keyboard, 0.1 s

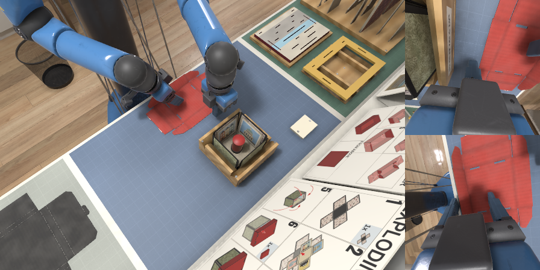R -106 668 485, 30 88 36, 65 9 -75, 70. L 39 667 415, 0 100 0, -66 0 75, 0. Base. Camera 694, -1 89 45, 100 1 0

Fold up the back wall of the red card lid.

R> a1 f4 L> f4 w1
